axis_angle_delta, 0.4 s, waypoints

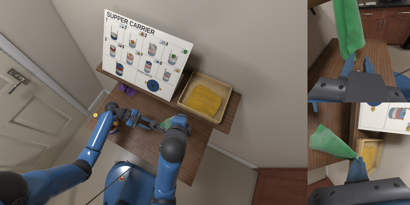R 526 -74 430, 72 4 -69, 65 30 70, 2. L 483 63 211, 16 -91 -39, -97 -7 -24, 28. Base. Camera 293 -51 1037, 36 17 -92, 47 -88 2

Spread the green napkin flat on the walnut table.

right position: 0.2 -0.7 0.0; rotation: 0.00 0.00 1.00 9.8; gripper: 0.3
left position: -0.2 -0.8 -0.4; rotation: -0.29 0.95 0.14 6.6
base: 0.0 0.0 0.0
